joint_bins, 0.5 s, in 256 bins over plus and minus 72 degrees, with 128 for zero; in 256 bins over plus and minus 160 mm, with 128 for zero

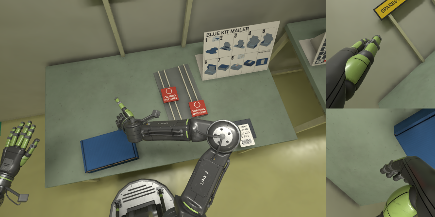R joints 123 42 -125 122 65 -46 -104, 528 -118 1108, 92 31 -23, -24 -1 -97, 96, tips 15 -9 124, 21 102 125, 4 103 126, -13 103 121, -28 102 104. L joints 8 59 6 133 62 -46 10, 461 237 1130, 54 -31 -78, -67 39 -62, 29, tips 56 -104 74, 27 -143 97, 5 -151 105, -17 -145 97, -40 -123 85. Torso joints 476. Base. Camera 185 -209 1945, 32 -9 -94, -29 -96 0

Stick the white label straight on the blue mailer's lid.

128 128 128 129 128 128 129 255 128 128 128 128 128 128 128 128 128 128 128 128 128 128 128 127 128 129 128 129 128 128 76 128 128 128 128 128 128 128 128 128 128 128 128 128 128 128 128 129 71 106
